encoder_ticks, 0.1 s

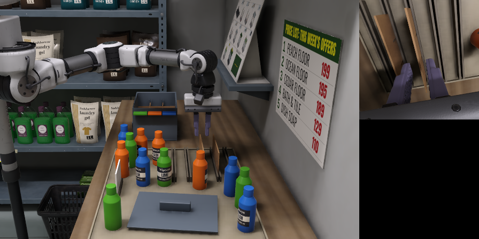R joints -56 94 87 95 -94 -93 50, 772 76 130, 0 0 -100, -100 -1 0, 22. Torso joints 648. Base. Camera 668 -1063 587, 3 94 -34, 100 -3 1
1413,3115,3036,3130,980,992,2615,22,648,0,0,2048

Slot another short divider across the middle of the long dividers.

1419,3114,3044,3128,982,998,2618,22,648,0,0,2048
